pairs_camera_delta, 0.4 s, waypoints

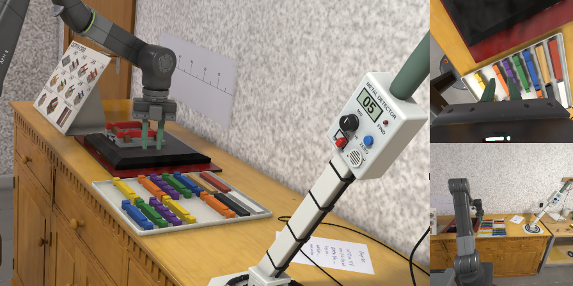R -168 4 1548, -10 96 27, 98 4 21, 26. Base. Camera 559, 10 -96 -27

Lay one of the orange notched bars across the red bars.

position x=+8 y=+62 z=-36 rotation rx=+1.7 ry=-18.5 rz=-5.3 | base forward=+0 left=+0 turn_left=+0.0
